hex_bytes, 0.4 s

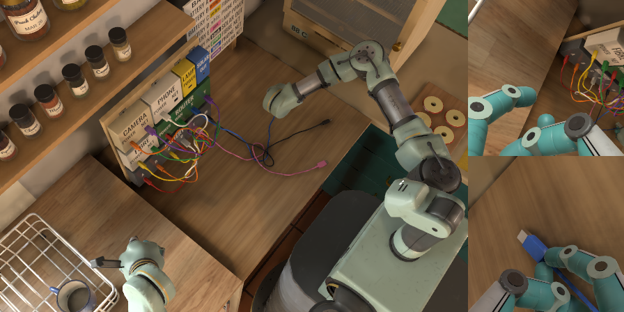R 190 1317 899, 13 77 63, -15 64 -75, 14, tips 0 28 100, 8 3 145, -8 2 145. L -197 1035 290, -27 77 58, -34 -64 69, 29, tips 0 -29 102, 17 -9 146, -17 -9 146. Base. Camera 1333, 2 89 45, 100 -2 0

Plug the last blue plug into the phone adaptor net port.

803742782800800800FFF800800800800800800800800800800800800800800800CB9800800800800800800800800800800800800
